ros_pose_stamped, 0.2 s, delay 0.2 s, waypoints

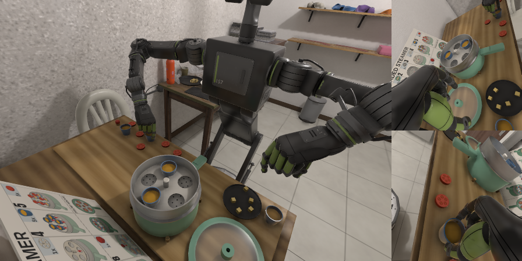R 351 -226 869, 0 0 -100, 39 92 0, 27, tips 15 18 124, 15 75 125, 7 44 65, -9 41 57, -21 40 52. L 408 313 1069, 1 0 -100, -50 86 -1, 39, tips 15 -10 124, 15 -84 125, 6 -43 74, -10 -40 66, -21 -39 59. Base. Camera 772 302 1378, -67 -45 -59, -60 80 8
right_pose: {position: {x: 0.3508, y: -0.2261, z: 0.8690}, orientation: {x: -0.199, y: -0.980, z: 0.000, w: 0.000}}
right_gripper: {position: 0.0267}
right_thumb: {thumb_x: 0.0148, thumb_y: 0.0176, thumb_z: 0.1242}
right_index: {index_x: 0.0149, index_y: 0.0750, index_z: 0.1252}
right_middle: {middle_x: 0.0066, middle_y: 0.0436, middle_z: 0.0647}
right_ring: {ring_x: -0.0094, ring_y: 0.0410, ring_z: 0.0574}
right_little: {little_x: -0.0214, little_y: 0.0404, little_z: 0.0520}
left_pose: {position: {x: 0.4084, y: 0.3125, z: 1.0685}, orientation: {x: -0.260, y: 0.966, z: -0.004, w: 0.006}}
left_gripper: {position: 0.0387}
left_thumb: {thumb_x: 0.0148, thumb_y: -0.0097, thumb_z: 0.1243}
left_index: {index_x: 0.0153, index_y: -0.0836, index_z: 0.1254}
left_middle: {middle_x: 0.0065, middle_y: -0.0433, middle_z: 0.0744}
left_ring: {ring_x: -0.0097, ring_y: -0.0405, ring_z: 0.0660}
left_little: {little_x: -0.0214, little_y: -0.0394, little_z: 0.0594}
base: {forward: 0.0000, left: 0.0000, turn_left: 0.000}

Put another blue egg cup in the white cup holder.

right_pose: {position: {x: 0.3508, y: -0.2261, z: 0.8710}, orientation: {x: -0.199, y: -0.980, z: -0.003, w: -0.003}}
right_gripper: {position: 0.0129}
right_thumb: {thumb_x: 0.0152, thumb_y: 0.0293, thumb_z: 0.1221}
right_index: {index_x: 0.0161, index_y: 0.0639, index_z: 0.1234}
right_middle: {middle_x: 0.0066, middle_y: 0.0454, middle_z: 0.0624}
right_ring: {ring_x: -0.0095, ring_y: 0.0411, ring_z: 0.0571}
right_little: {little_x: -0.0212, little_y: 0.0407, little_z: 0.0511}
left_pose: {position: {x: 0.4084, y: 0.3127, z: 1.0685}, orientation: {x: -0.256, y: 0.967, z: -0.004, w: 0.008}}
left_thumb: {thumb_x: 0.0150, thumb_y: -0.0112, thumb_z: 0.1243}
left_index: {index_x: 0.0154, index_y: -0.0838, index_z: 0.1254}
left_middle: {middle_x: 0.0065, middle_y: -0.0432, middle_z: 0.0744}
left_ring: {ring_x: -0.0097, ring_y: -0.0405, ring_z: 0.0656}
left_little: {little_x: -0.0211, little_y: -0.0393, little_z: 0.0588}
base: {forward: -0.0001, left: 0.0001, turn_left: 0.001}
